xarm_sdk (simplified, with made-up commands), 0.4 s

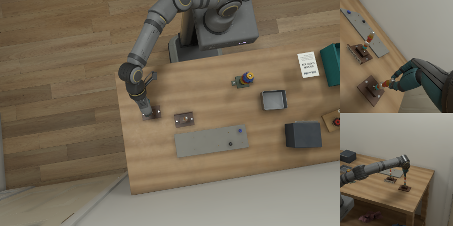R 456 -395 134, 0 0 -100, 99 12 0, 2, tips 10 29 106, 15 49 106, 6 38 58. Base. Camera 579 -324 1011, -11 2 -99, 16 99 0
arm.set_servo_cartesian([456.3, -395.2, 134.3, -179.8, 0.0, 96.7])
arm.set_gripper_position(25)
arm.move_thumb(10.1, 28.7, 105.5)
arm.move_index(15.4, 49.3, 106.3)
arm.move_middle(5.7, 37.9, 58.4)
base.move(0.0, 0.0, 0.0)

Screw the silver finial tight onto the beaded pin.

arm.set_gripper_position(75)
arm.move_thumb(13.9, 24.8, 105.5)
arm.move_index(12.8, 54.0, 106.3)
arm.move_middle(5.7, 37.9, 57.7)
base.move(0.1, 0.2, 0.0)
